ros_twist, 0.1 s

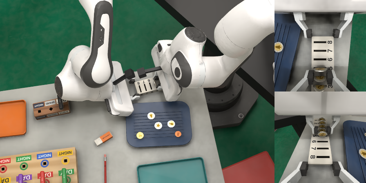R 539 24 22, -76 38 -53, 44 90 0, 49. L 461 69 37, 36 -18 -91, -44 -90 0, 25. Camera 938 588 1465, -25 -34 -90, -75 66 -4

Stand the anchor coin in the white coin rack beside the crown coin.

right_twist: {linear: {x: 0.000, y: 0.000, z: 0.000}, angular: {x: 0.00, y: 0.00, z: 0.00}}
right_gripper: {position: 0.041}
left_twist: {linear: {x: 0.001, y: 0.000, z: -0.006}, angular: {x: 0.21, y: 0.36, z: -0.02}}
left_gripper: {position: 0.020}
